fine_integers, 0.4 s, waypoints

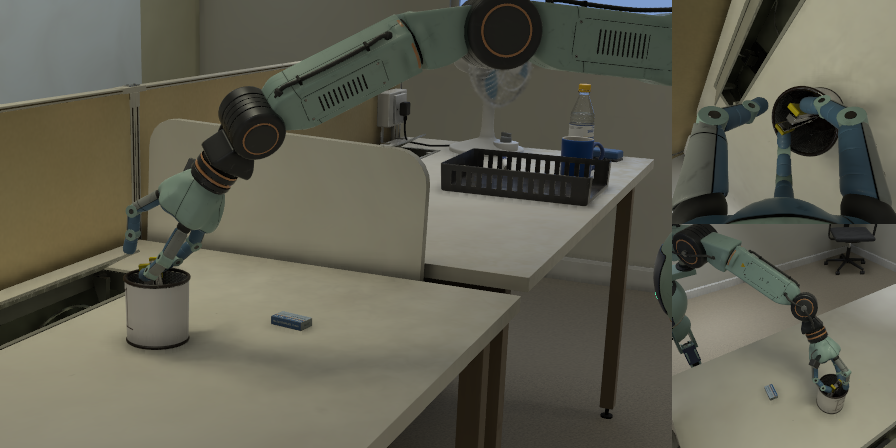R 710 411 115, 60 9 -80, -79 -12 -60, 43, tips 0 -29 146, 25 15 146, -25 15 146. Camera -117 1604 511, 40 -89 -23, -91 -42 2
70979,41102,11467,-19682,16846,-5644,4258,0,-2915,14649,2537,1477,14644,-2545,1464,14624

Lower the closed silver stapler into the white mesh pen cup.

70980,41105,11104,-19674,16843,-5644,3931,0,-2933,14654,2283,1432,14581,-2247,1463,14623
